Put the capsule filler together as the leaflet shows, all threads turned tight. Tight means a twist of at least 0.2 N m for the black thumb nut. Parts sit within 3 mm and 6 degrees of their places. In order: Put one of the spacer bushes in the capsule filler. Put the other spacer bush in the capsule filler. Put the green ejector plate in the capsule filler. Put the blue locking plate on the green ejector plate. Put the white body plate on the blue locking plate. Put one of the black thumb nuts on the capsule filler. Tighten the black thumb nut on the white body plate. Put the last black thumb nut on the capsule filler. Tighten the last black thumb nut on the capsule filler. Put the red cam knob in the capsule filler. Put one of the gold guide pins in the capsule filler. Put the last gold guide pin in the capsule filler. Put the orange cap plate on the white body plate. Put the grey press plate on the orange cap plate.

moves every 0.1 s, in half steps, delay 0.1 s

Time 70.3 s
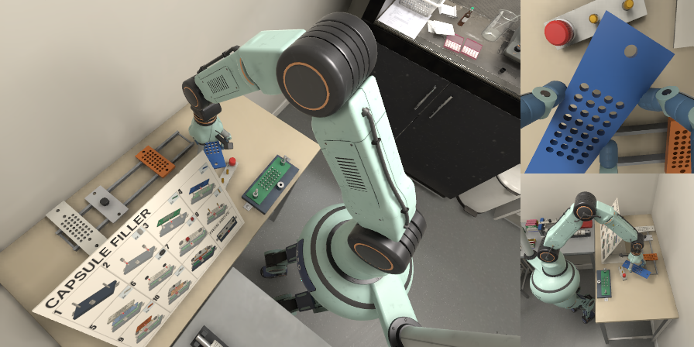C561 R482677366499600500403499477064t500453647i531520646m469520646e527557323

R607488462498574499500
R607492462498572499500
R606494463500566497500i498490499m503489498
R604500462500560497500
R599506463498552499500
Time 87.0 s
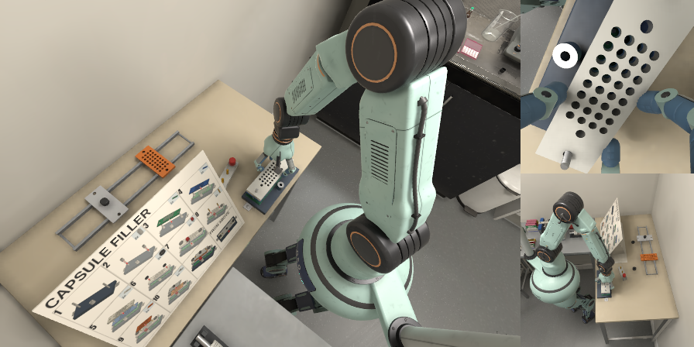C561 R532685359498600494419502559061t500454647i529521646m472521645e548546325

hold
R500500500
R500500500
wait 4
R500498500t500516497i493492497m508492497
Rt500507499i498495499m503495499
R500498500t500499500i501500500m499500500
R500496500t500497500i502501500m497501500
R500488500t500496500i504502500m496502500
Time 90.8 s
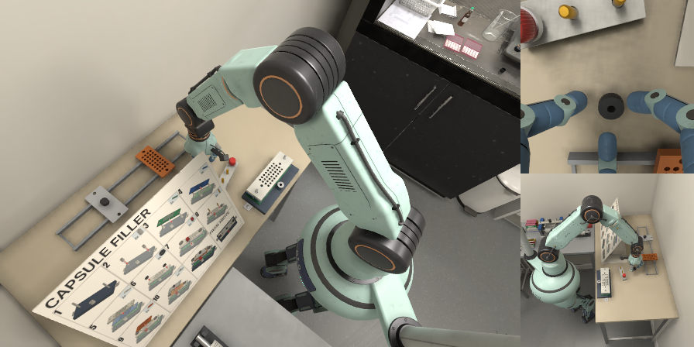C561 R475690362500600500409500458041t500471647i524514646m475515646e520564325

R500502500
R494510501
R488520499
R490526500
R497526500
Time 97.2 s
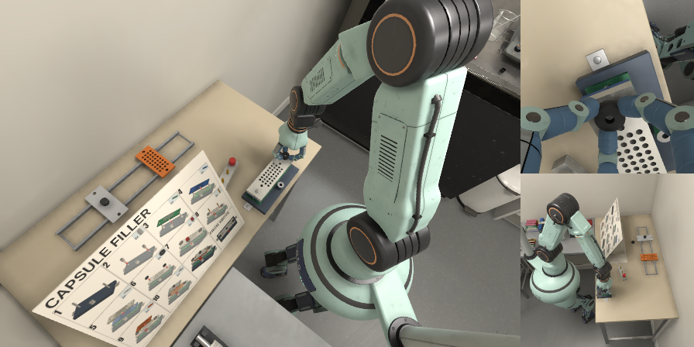C561 R542681369499600500499500400020t500483646i517509646m484510646e554544326

R501502496500602500500
R501502496499616502500
R500502497499618502500
R500502497498620499500
R500502497498622499500
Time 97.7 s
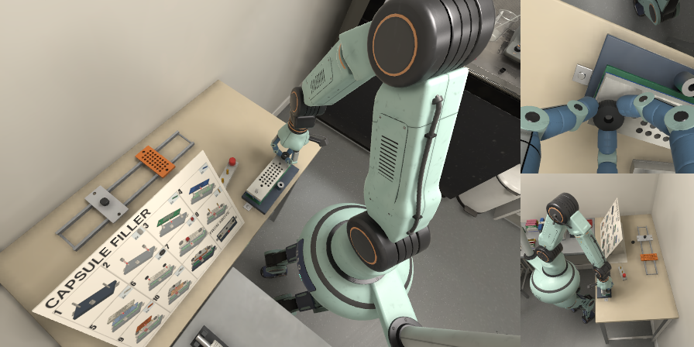C561 R543681368499600500423500437020t500483646i517508646m484509646e554544325

R497502498500622500500i488497495m509495495
R498502499500620500500
R498502499500620500500
R497502500500620500500
R499502502500618500500
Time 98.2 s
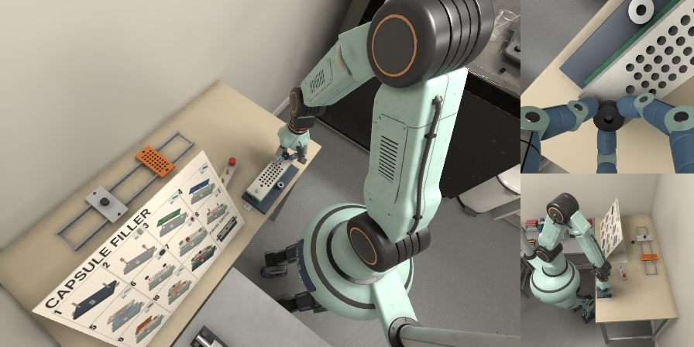C561 R543681368500600500410500543020t500483646i516509646m483509646e554544325

R499502502502620501500
R499500502502618501500
R499500502500620500500
R500502503500618500500
R500502503502618501500
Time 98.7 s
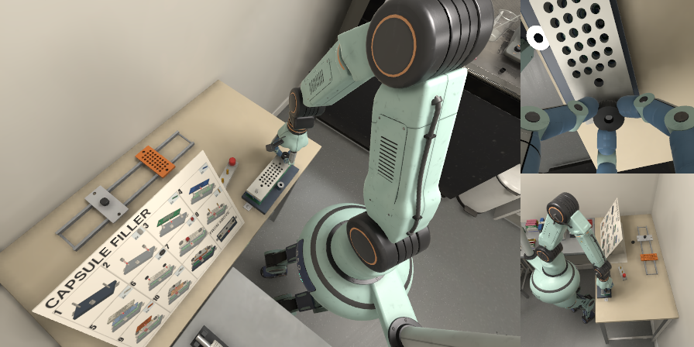C561 R542681368500600500499500600020t500483646i516509646m483509645e553544325

R502502501502620501500
R502502501500618500500
R502502501500618500500
R502502501500618500500
R503500500500618500500
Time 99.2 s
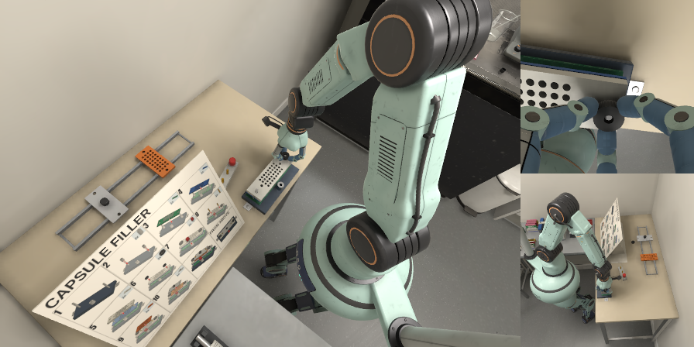C561 R542681368500600500589500545020t500483646i516509646m483509645e553544325

R503502500500620500500
R503502500500620500500
R504500498500618500500
R504502498500618500500
R502502497500610500500
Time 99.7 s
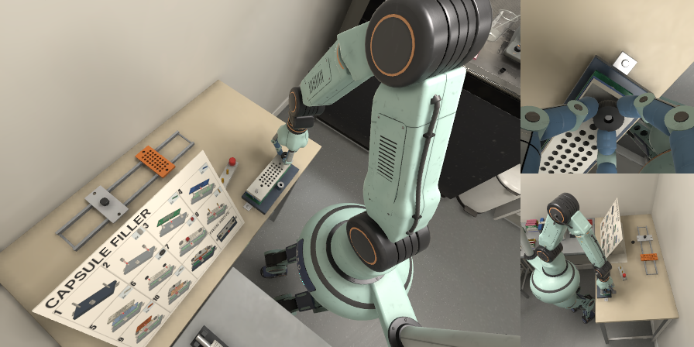C561 R542681368500600500580500439020t500483646i516509646m483509645e554544325

R502500497500568500500
R502500497500526500500
hold
hold
R501498496498496499500t500507497i492497496m507497497
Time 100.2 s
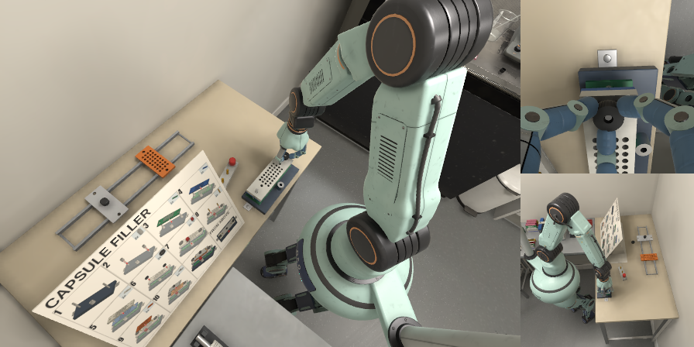C561 R542681368500600501537501407020t500483646i516509646m483509645e554544325

R501496496498492499500t500502499i497499499m502499499
R502498497500488500500t500499500i501501500m499501500
R501498498500480500500t500497500i502502500m497502500
R501498498500446500500i502502500
R501498498500408500500i502501500
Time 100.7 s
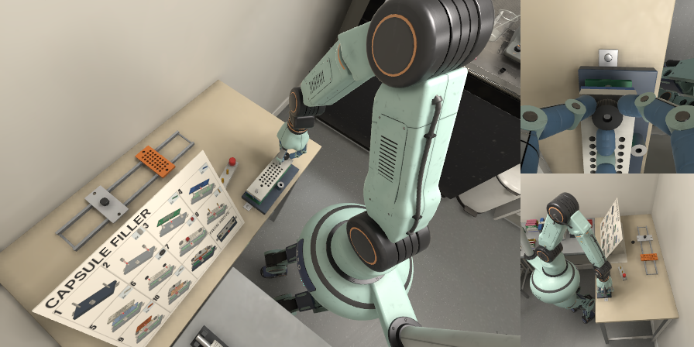C561 R543681368500600500545500411025t500480647i518510646m481509646e554544325

R500500500500392500500t500498500m501500500
R500500500498390499500m501500500
R500500500498390499500
R500500500500390500500t500499500m500501501
R500500500500390500500i501501501m499501501
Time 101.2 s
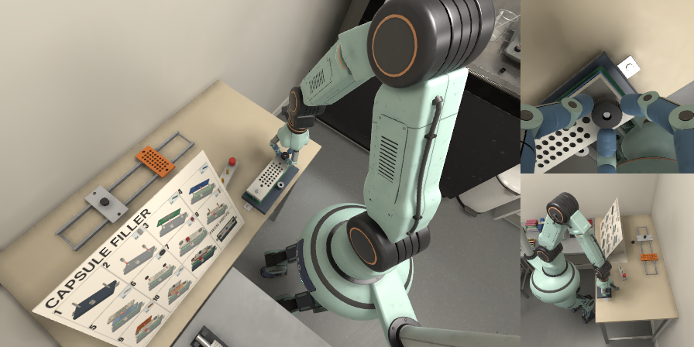C561 R543681368500600500599500486028t500477647i519511646m481510646e554544325

R500500500500388500500
R500500500500388500500
R500500500500388500500
R500500500500390500500
R500500500500390500500
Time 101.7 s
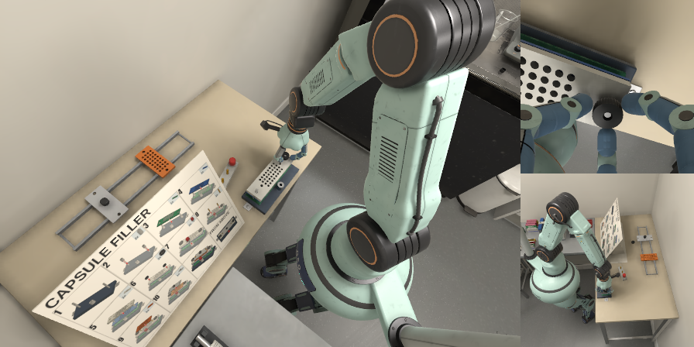C561 R543681368500600500563500578030t500477647i520511647m480511646e554544325

R500500500500390500500
R500500500500388500500
R500500500500390500500
R500500500498390499500
R500500500498390499500
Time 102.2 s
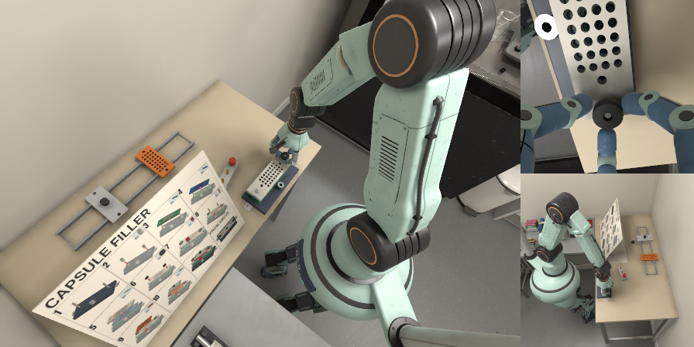C561 R543680368500600500464500593030t500477647i520511647m480511646e554543325

R500502500500388500500
R500502500500390500500
R500500500500390500500
R500500500500390500500
R500500500500390500500
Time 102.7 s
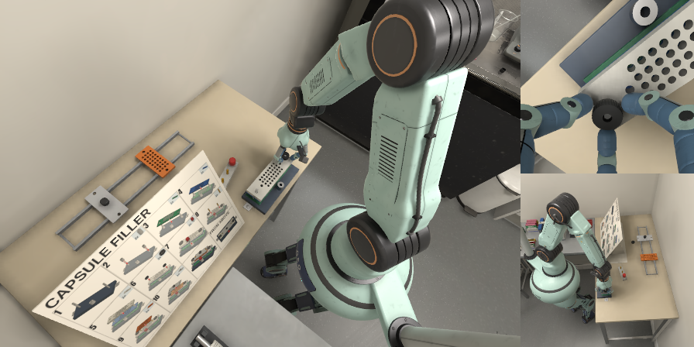C561 R543681368500600500401500516030t500477647i520511647m480511646e554544325

R500500500500388500500
R500500500500388500500
R500500500500390500500
R500500500500390500500
R500500500500388500500
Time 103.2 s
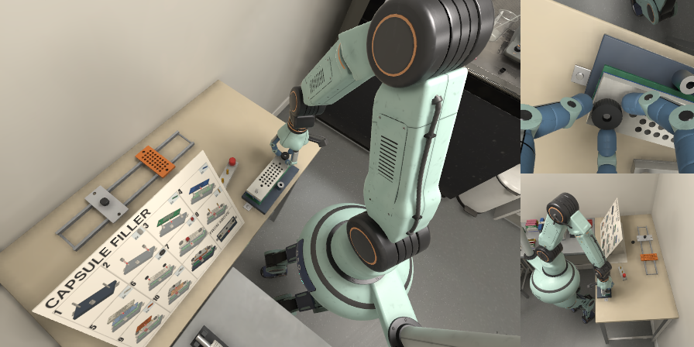C561 R543681368500600499436499423030t500477647i520511647m480511646e554544325

R500500500502398501500
R500500500502436501500
R500500500500478500500
hold
R500500500500500500500
